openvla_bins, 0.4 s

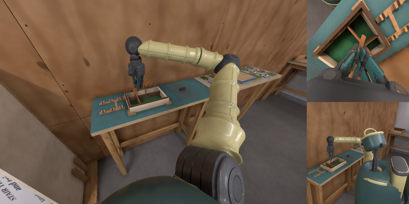R -93 -99 654, 1 76 65, -83 -36 43, 5. Camera 457, 0 -78 -62

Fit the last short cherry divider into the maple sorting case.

158 131 129 130 48 65 0
